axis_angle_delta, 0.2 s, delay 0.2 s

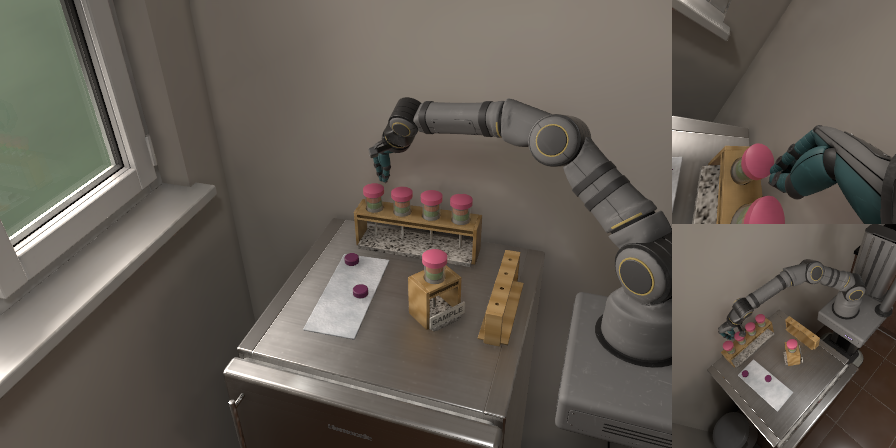R 630 -257 188, 0 0 -100, 71 -71 0, 0, tips 12 32 104, 17 40 104, 3 42 104. Base. Camera 176 933 906, 37 -75 -55, -92 -39 -8

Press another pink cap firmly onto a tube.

position: -4.2 0.0 -1.7; rotation: 0.36 0.80 0.47 0.1; thumb: 0.1 0.9 -0.3; index: 0.0 -0.6 -0.2; middle: 0.0 -0.3 -0.2
base: 0.0 0.0 0.0
